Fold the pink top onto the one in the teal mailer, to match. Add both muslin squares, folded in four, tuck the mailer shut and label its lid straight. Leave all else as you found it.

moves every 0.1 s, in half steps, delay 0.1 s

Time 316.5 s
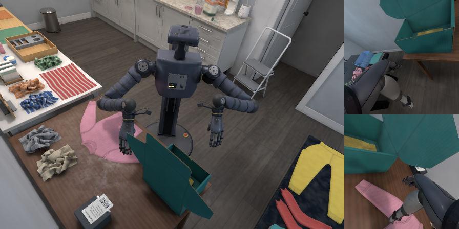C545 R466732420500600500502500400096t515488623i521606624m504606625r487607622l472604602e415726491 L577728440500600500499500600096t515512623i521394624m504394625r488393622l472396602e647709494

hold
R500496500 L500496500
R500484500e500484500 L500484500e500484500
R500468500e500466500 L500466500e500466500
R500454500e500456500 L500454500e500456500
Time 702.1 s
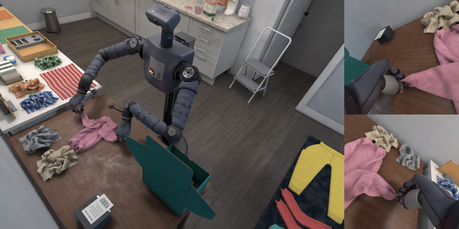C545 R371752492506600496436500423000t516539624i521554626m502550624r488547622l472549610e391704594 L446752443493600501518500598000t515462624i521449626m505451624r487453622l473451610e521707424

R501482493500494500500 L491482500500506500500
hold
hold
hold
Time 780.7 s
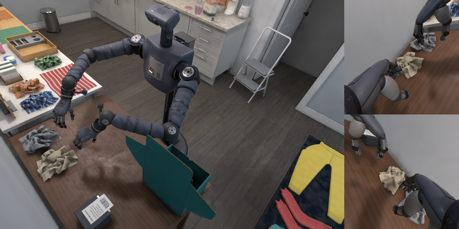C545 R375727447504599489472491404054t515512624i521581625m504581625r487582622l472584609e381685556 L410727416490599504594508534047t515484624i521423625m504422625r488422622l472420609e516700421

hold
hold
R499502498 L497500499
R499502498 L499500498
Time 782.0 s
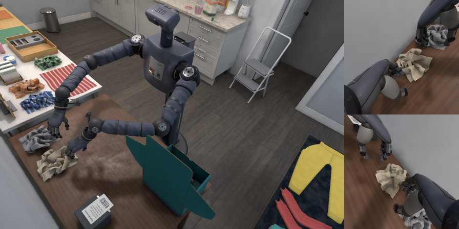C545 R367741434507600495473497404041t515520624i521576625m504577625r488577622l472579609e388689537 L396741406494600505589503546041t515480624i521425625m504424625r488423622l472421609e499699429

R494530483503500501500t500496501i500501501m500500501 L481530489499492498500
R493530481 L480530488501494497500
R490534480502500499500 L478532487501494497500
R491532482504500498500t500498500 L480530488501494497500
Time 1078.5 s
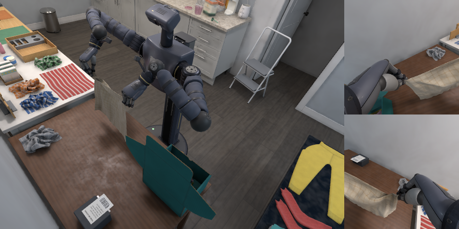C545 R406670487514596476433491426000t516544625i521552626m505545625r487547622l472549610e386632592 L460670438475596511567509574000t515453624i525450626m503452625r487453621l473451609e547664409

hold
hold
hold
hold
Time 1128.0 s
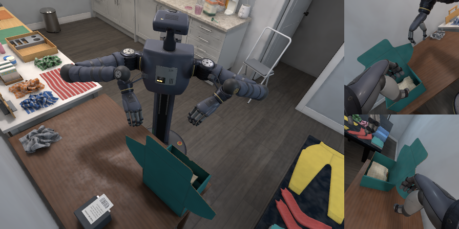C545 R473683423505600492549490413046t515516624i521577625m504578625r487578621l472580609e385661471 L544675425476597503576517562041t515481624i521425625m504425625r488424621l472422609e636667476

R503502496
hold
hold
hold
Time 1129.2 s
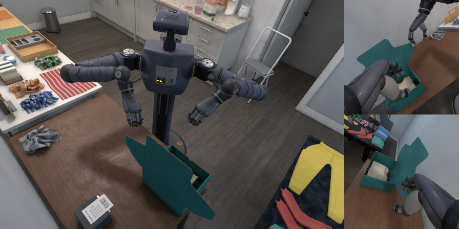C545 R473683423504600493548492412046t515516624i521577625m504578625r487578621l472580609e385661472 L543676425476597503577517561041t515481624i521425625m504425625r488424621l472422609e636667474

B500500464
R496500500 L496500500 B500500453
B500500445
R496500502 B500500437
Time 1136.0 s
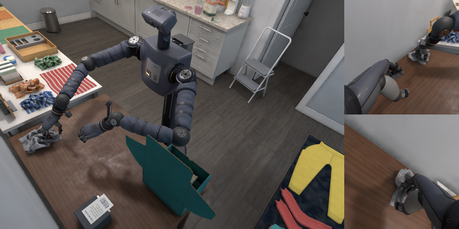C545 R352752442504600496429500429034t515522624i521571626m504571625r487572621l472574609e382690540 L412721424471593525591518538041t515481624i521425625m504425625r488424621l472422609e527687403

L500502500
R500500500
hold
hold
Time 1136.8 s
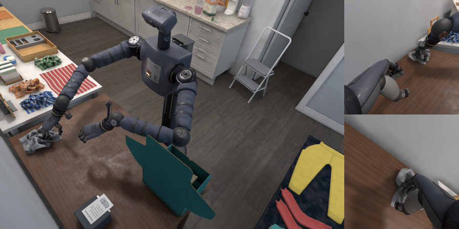C545 R352755442503600497428500430034t515522624i521572626m504571625r487572621l472574609e383691539 L412721423471593525591518538041t515481624i521425625m504425625r488424621l472422609e527687404

R498522501504502503500
R497520499504502503500
R500512500
R500504500
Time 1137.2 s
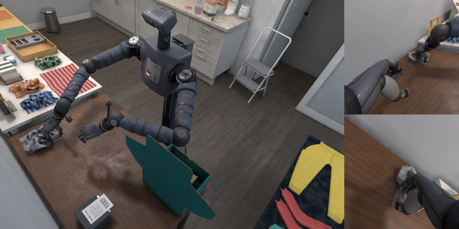C545 R351759442501600499427500432034t515522624i521572626m504571625r487572621l472574609e384693537 L412721423471593525591518538041t515481624i521425625m504425625r488424621l472422609e527687404

hold
hold
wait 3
R499500503
hold
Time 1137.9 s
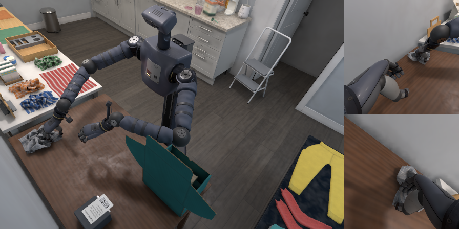C545 R351759442501600499427500432034t515522624i521572626m504571625r487572621l472574609e384693537 L412721424471593525591518538041t515481624i521425625m504425625r488424621l472422609e527687404

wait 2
R500502500
hold
R500504500
R500504500
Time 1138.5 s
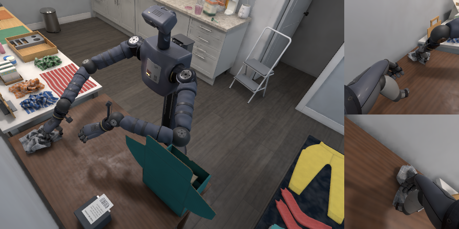C545 R351759442501600499427500432034t515522624i521572626m504571625r487572621l472574609e384693537 L412721424471593525591518538041t515481624i521425625m504425625r488424621l472422609e527687404

R500504500
R500504500
hold
hold
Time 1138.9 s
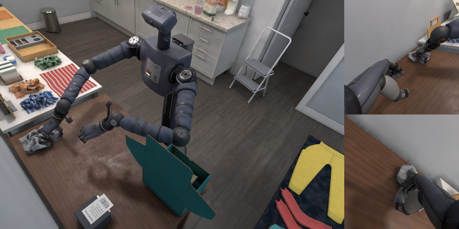C545 R351760442501600499427500432034t515522624i521571626m504571625r487572621l472574609e384694537 L412721424471593525591518538041t515481624i521425625m504425625r488424621l472422609e527687403

hold
R500504500
hold
R501506502
hold
R501506502
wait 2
Rt500506500i500494500m500496501r500495500l500495500
R501508502m500496500
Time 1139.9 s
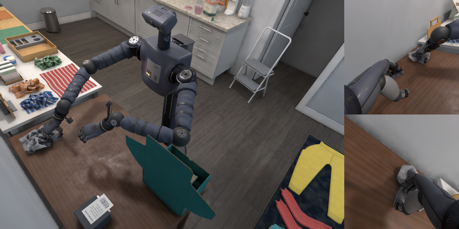C545 R351760442501600499427500432034t515522624i521571626m504571625r487572621l472574609e385694537 L412721424471593525591518538041t515481624i521425625m504425625r488424621l472422609e527687404

Ri500494500m500496500r500495500l500495500
Rt500505500i500494500m500496500r500495500l501495500
Ri500494500m500496501r500495500l501494500
R501506502t500505500i500494500m500496501r500495500l500495500
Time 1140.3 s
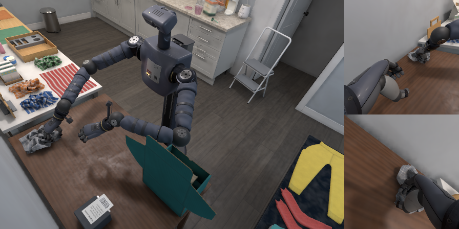C545 R351760442501600499427500432019t515530625i521563626m504565625r487564621l473566609e385694537 L412721424471593525591518538041t515481624i521425625m504425625r488424621l472422609e527687404

Rt500505500i500493500m500496501r500495500l500495500
Rt500505500i500493499m500495500r500495500l500495500
Rt500505500i500493499m500495500r500495500l500494500
Rt500505500i500494500m500495500r500495500l500494500
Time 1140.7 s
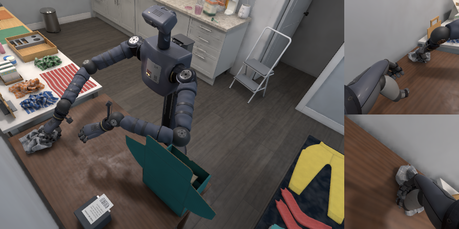C545 R351760442501600499427500432007t515535625i521555625m504559625r487558621l472559609e385694537 L412721424471593525591518538041t515481624i521425625m504425625r488424621l472422609e527687404

Rt500506499i500495500m500496500r500495500l500494500
R501508502t500506499i500494499m500496500r500495500l500494500
Rt500506499i500494498m500496500r500495500l500494500
R501506502t500505500m500496501r500495500
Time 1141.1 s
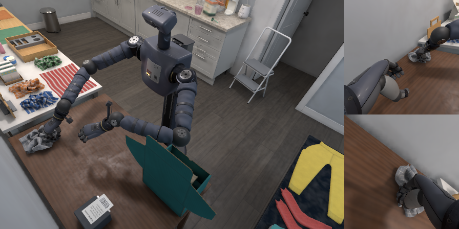C545 R351760442501600499427500432000t515539624i521550626m504554625r487553622l472553610e385694537 L412721424471593525591518538041t515481624i521425625m504425625r488424621l472422609e527687404

Rt500505500m500496501r500495500
Rt500507499m500495500
Rt500508499m500500499
Rt501514495i499494498m500497498
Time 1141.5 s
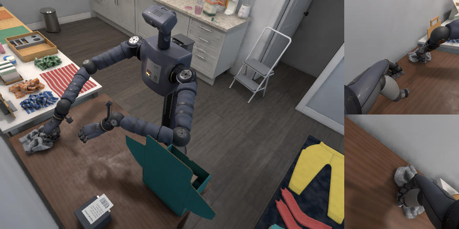C545 R351760442501600499427500432000t515540626i521550625m504551626r487547622l472550610e385694537 L412721424471593525591518538041t515481624i521425625m504425625r488424621l472422609e527687404

Rt503524490i499488495m500494497
Rt504531484i498483492m501491496
Rt504529485
R501508502t504527486
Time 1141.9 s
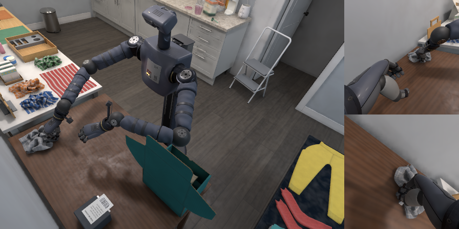C545 R351760442501600499427500432000t515545624i522550626m505551625r487547622l472550610e385694537 L412721424471593525591518538041t515481624i521425625m504425625r488424621l472422609e527687404

hold
R504508503
hold
R502510504
R502510504
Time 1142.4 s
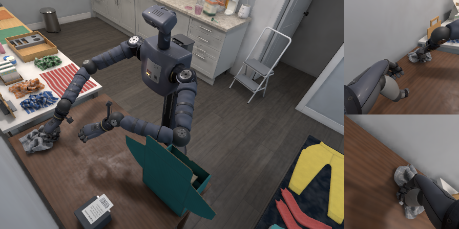C545 R351760442501600499427500432000t515545624i522551626m505551625r487547622l472550610e384694537 L412721424471593525591518538041t515481624i521425625m504425625r488424621l472422609e527687404

hold
R502510504
hold
R504510504
hold
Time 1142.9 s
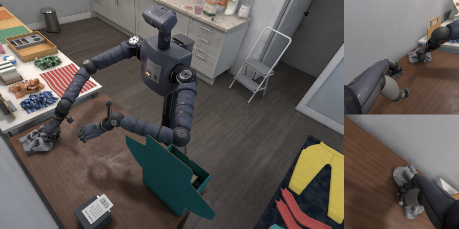C545 R352760442501600499427500432000t515545624i522551626m505551625r487547622l472550610e384694537 L412721424471593525591518538041t515481624i521425625m504425625r488424621l472422609e527687403

R502510504
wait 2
R503490501500500500500
R506480504498498501500
R505468502
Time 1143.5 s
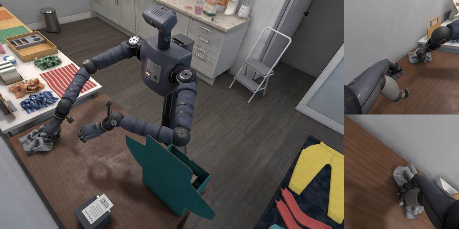C545 R352759443501600499427499431000t515545624i522551626m505551625r487547622l472550610e384693539 L412721424471593525591518538041t515481624i521425625m504425625r488424621l472422609e527687404

R506464504498498501500
R507462501498498501500
R507462501498496501500
R512456501496496502500
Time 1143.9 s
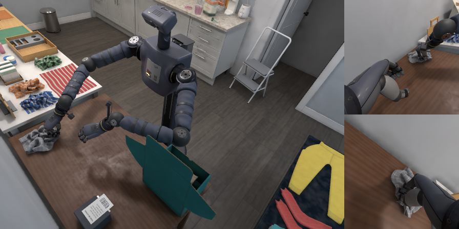C545 R354751443500600497429498430000t515545624i522551626m505551625r487547622l472550610e382691542 L412721424471593525591518538041t515481624i521425625m504425625r488424621l472422609e527687404

R514450502497496504500
R515446504497496504500
R514446502496494502500e488474515
R515448504496494502500
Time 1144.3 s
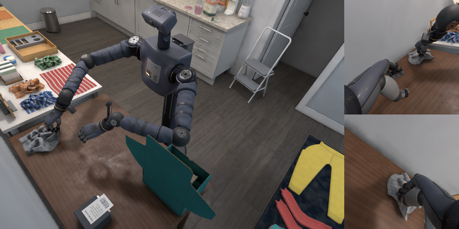C545 R356740443497600495431494428000t515545624i522551626m505551625r487547622l472550610e379687545 L412721424471593525591518538041t515481624i521425625m504425625r488424621l472422609e527688404

R514450502497496504500
R510470502
R504488500
hold
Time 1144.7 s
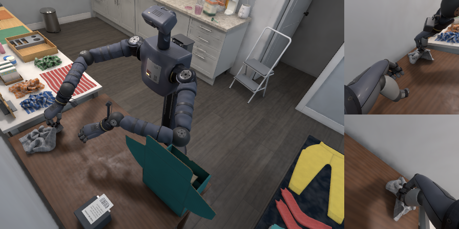C545 R359732444496600493433492426000t515545624i522551626m505551625r487547622l472550610e378684547 L412721424471593525591518538041t515481624i521425625m504425625r488424621l472422609e527688403

hold
hold
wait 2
R503472501498496501500 L507494501506494504500i500499500r500501500l500501500
R508444503496494502500 L513488504510488506500t500495500i500502500m500502500
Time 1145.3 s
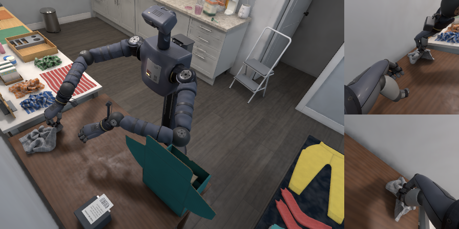C545 R359732444496600493433492426000t515545624i522551626m505551625r487547622l472550610e378683547 L412721424471592525590518539041t515481624i521425625m504425625r488424621l472422609e528688404

R511430504497494504500 L519486506511484508500t500499500i500501500m500501500
R511430504499494503500 L519488506511484508500t500494500i499503500m500502500
R510432502498492501500e493468508 L516488505511484508500t500502500i500500501m499500500
R508434503496492502500e493466508 L513488504511486508500
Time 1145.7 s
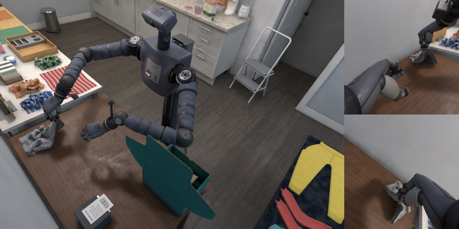C545 R361717444494599491437489423000t515545624i522551626m505551625r487547622l472550610e376677549 L416718425462588529584519551035t515477624i521427625m504426625r488425621l472423609e533690404

R508434503497492504500 L514488506512486510500i500499500
R509432504499494503500 L516488505513484509500
R511432504498494501500 L518488504513484507500
R510432502496494502500 L516488505511484508500
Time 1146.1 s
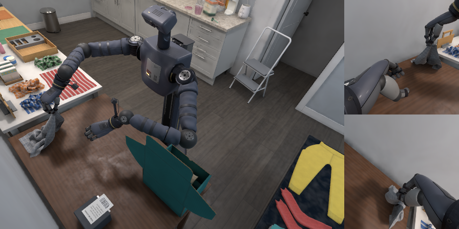C545 R363704445493599489441487420000t515545624i522551626m505551625r487547622l472550610e376672550 L418715426455583531577519560039t515480624i521426625m504426625r488425621l472423609e537692405

R510434502497492504500 L514488506511484508500
R510432502497492504500 L514488506511486508500
R509432504498494501500e498466501 L516488505511486508500
R511432504498494501500e498466501 L516488505511484508500
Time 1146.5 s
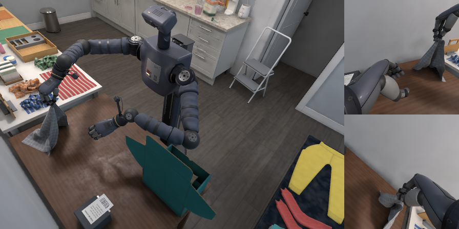C545 R365690445491599486446484418000t515545624i522551626m505551625r487547622l472550610e375667550 L421712427446578532568518571039t515480624i521426625m503426625r488425621l472423609e541695406

R514434506497492504500e500470500 L513488507511486508500
R521434510495492503500e499474507 L511488508511486508500
R522434512495492503500 L509488509510486506500
R522434513495492503500 L510486511510488506500
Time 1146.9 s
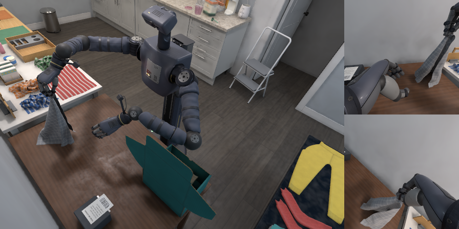C545 R368675446491598483450481415000t515545624i522551626m505551625r487547622l472550610e375660551 L424710428438571532559516579039t515480624i521426625m503426625r488425621l472423609e544698408

R524434512495490503500 L511486508510488506500
R523434511494490501500 L511488508510486506500
R523434511496492500500 L509488509511486508500
R522434512496492502500 L509488509509486509500
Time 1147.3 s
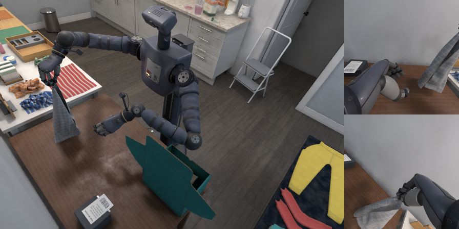C545 R373661449490597478457476413000t515545624i522551626m505551625r487547622l472550610e375655552 L426707430431566530550512586039t515480624i521426625m503426625r488425621l472423609e544701409

R523434511495492503500 L509488509508486507500
R524434512495492503500e504468504 L511486508510488506500e497506504
R524434512495490503500 L510486511510488506500e499506503
R522434512495490503500 L509486509510486506500
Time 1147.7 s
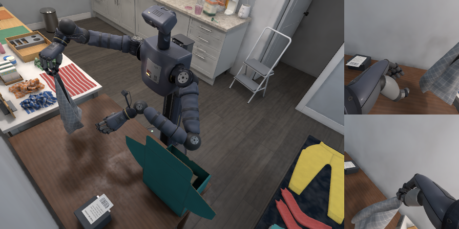C545 R378646451490596474462472412000t515545624i522551626m505551625r487547622l472550610e376649552 L428704432425560528540508591039t515480624i521426625m503426625r488425621l472423609e544704411

R522434512495492503500 L509488509511486508500
R522434512495492503500 L511488508511486508500
R523434511495490503500 L511488508510486506500
R523440511496492502500 L509488509508488507500
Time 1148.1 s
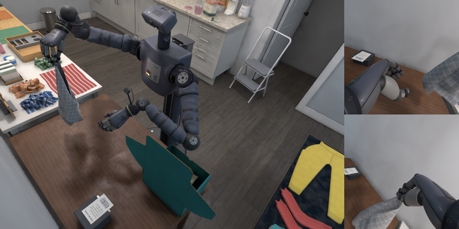C545 R383630453490595469470467410000t515545624i522551626m505551625r487547622l472550610e378641551 L430700433418553523529502596039t515480624i521426625m503426625r488425621l472423609e543708413

R515462508 L505492506
R504488503497498499500 L501496502503498501500
hold
R497502499500500500500 L498500501500500500500
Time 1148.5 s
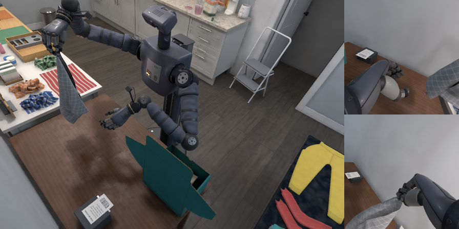C545 R386623455491594467473465410000t515545624i522551626m505551625r487547622l472550610e378639550 L431698434416550522525500597039t515480624i521426625m503426625r488425621l472423609e542709414

L500500500
hold
hold
hold
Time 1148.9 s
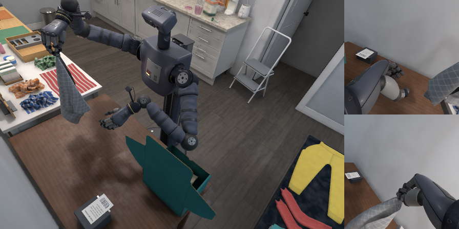C545 R386623455490594467473466410000t515545624i522551626m505551625r487547622l472550610e378639550 L431699434416550521525500597039t515480624i521426625m503426625r488425621l472423609e542709414

hold
hold
hold
hold
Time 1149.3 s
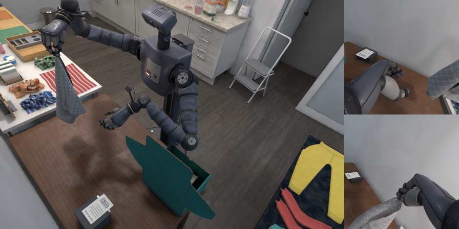C545 R386623455490594467473466410000t515545624i522551626m505551625r487547622l472550610e378639550 L431699434416550522525500597039t515480624i521426625m503426625r488425621l472423609e542709414

hold
hold
hold
hold
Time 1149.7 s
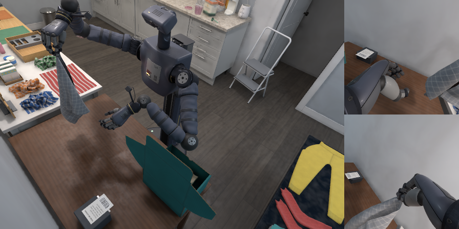C545 R386623455490594467473466410000t515545624i522551626m505551625r487547622l472550610e378639550 L431699434416550521525500597039t515480624i521426625m503426625r488425621l472423609e542709414

hold
hold
hold
hold
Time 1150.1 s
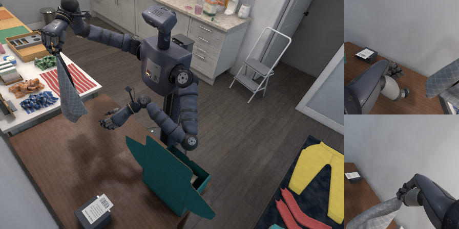C545 R386623455490594467473466410000t515545624i522551626m505551625r487547622l472550610e378639550 L431699434416550521525500597039t515480624i521426625m503426625r488425621l472423609e542709414

hold
hold
hold
hold
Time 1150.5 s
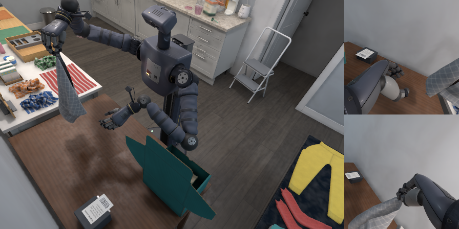C545 R386623455490594467473466410000t515545624i522551626m505551625r487547622l472550610e378639550 L431699434416550521525500597039t515480624i521426625m503426625r488425621l472423609e542709414

hold
hold
hold
hold
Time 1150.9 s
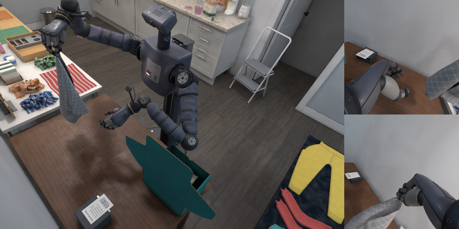C545 R386623455490594467473466410000t515545624i522551626m505551625r487547622l472550610e378639550 L431699434416550521525500597039t515480624i521426625m503426625r488425621l472423609e542709414

hold
hold
hold
hold
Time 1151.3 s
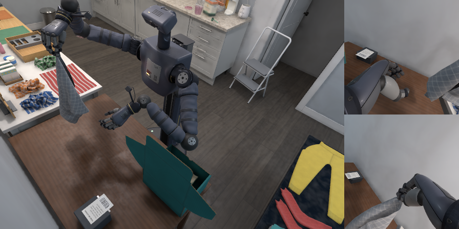C545 R386623455490594467473466410000t515545624i522551626m505551625r487547622l472550610e378639550 L431699434416550522525500597039t515480624i521426625m503426625r488425621l472423609e542709414

hold
hold
hold
hold
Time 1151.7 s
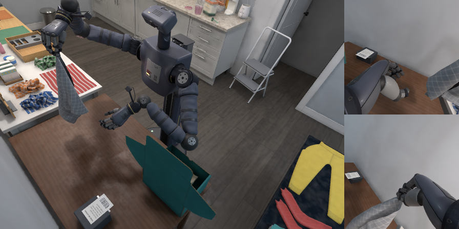C545 R386623455490594467473466410000t515545624i522551626m505551625r487547622l472550610e378639550 L431699434416550522525500597039t515480624i521426625m503426625r488425621l472423609e542709414

hold
hold
hold
hold
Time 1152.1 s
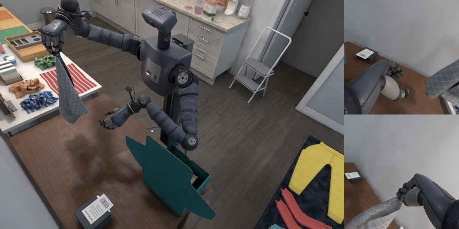C545 R386623455490594467473466410000t515545624i522551626m505551625r487547622l472550610e378639550 L431699434416550521525500597039t515480624i521426625m503426625r488425621l472423609e542709414

hold
hold
hold
hold
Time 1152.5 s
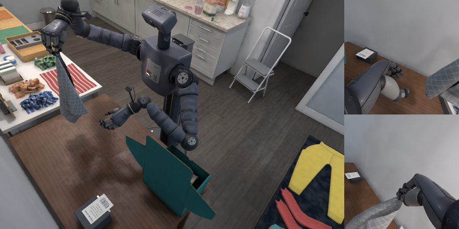C545 R386623455490594467473466410000t515545624i522551626m505551625r487547622l472550610e378639550 L431699434416550521525500597039t515480624i521426625m503426625r488425621l472423609e542709414

hold
hold
hold
L479498517501504502500t500496500i500505500m501505500r500505500l500505500
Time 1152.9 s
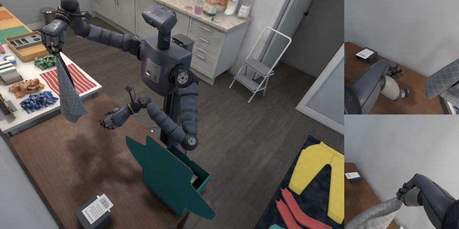C545 R386623455490594467473466410000t515545624i522551626m505551625r487547622l472550610e378639550 L431699434416550521525500597039t515480624i521426625m503426625r488425621l472423609e542709414

L458496537501508502500e445514507
L448496544499508503500m500504500e435514508
L447496542500508504500t500498500m500501500
L451496540502508504500t500489498i500505499m500503499
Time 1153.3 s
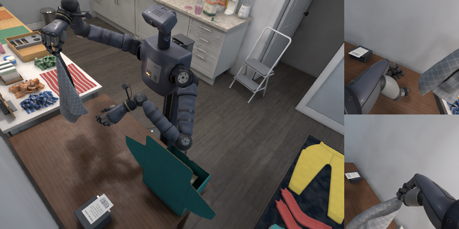C545 R386623455490594467473466410000t515545624i522551626m505551625r487547622l472550610e378639550 L424698441416548525529500596031t515477624i521431625m504431625r488430621l472428609e533711415

L454494541502508504500t500498500i500502500m500501500
L452494542499510503500t501490498i500506499m500504499e443506515
L452496542501510502500t500505501i500497500m500499500e446504514
L458502528502508504500e462504513
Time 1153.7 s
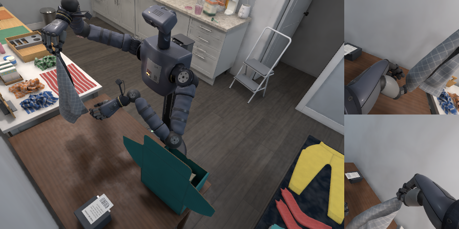C545 R386623455490594467473465410000t515545624i522551626m505551625r487547622l472550610e378639550 L412696451417546532536501593019t516469623i521435625m504433625r488430621l472428609e517714419

L466508517502506504500i500496501m500498501e477506512
L472510512502504504500
L472512512504504503500
L471516514504506503500
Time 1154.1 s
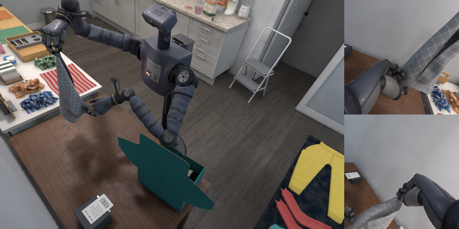C545 R386623455490594467473465410000t515545624i522551626m505551625r487547622l472550610e378639550 L405697455417544535539502592029t515475624i521431625m504431625r488430621l472428609e513715422

L471516514504506503500
L507502487501498497500
L508500485502498499500
hold
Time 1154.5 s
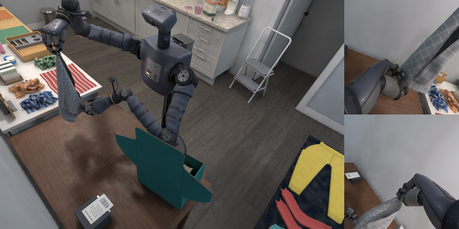C545 R386623456490594467473465410000t515545624i522551626m505551625r487547622l472550610e378639550 L403697456417544535540502592029t515475624i521431625m504431625r488430621l472428609e512715422

hold
hold
L497502495500500500500e500494496
Le501486488
